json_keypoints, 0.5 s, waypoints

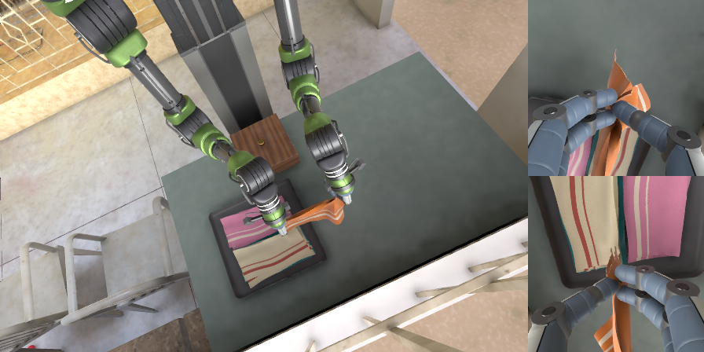R 564 -76 180, 0 0 -100, -100 5 0, 0, tips 0 -6 142, 12 8 144, -12 7 145. L 567 120 180, 0 -1 -100, 100 9 0, 0, tips 0 6 142, 12 -7 145, -12 -7 144. Base. Camera 828 -44 1081, -43 -1 -90, 41 89 -20
{"right": {"points": [564.3, -75.6, 299.7, 574.1, -76.1, 179.7, 554.1, -75.1, 179.8], "thumb": [0.0, -6.0, 142.3], "index": [11.5, 7.7, 144.2], "middle": [-11.5, 6.8, 144.8]}, "left": {"points": [567.4, 121.2, 299.6, 577.2, 121.2, 179.5, 557.3, 119.4, 179.6], "thumb": [0.0, 5.8, 141.6], "index": [11.5, -7.5, 144.6], "middle": [-11.5, -7.0, 144.1]}, "base": [0.0, 0.0, 0.000]}

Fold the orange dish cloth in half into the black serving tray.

{"right": {"points": [563.9, -75.8, 300.1, 573.8, -76.3, 180.1, 553.8, -75.3, 180.1], "thumb": [0.0, 7.9, 135.2], "index": [11.5, -2.7, 139.6], "middle": [-11.5, -4.7, 139.5]}, "left": {"points": [567.0, 121.2, 299.9, 576.9, 121.1, 179.9, 557.0, 119.2, 180.0], "thumb": [0.0, -6.2, 135.5], "index": [11.5, 4.0, 139.4], "middle": [-11.5, 3.4, 139.4]}, "base": [9.4, -109.8, 0.004]}
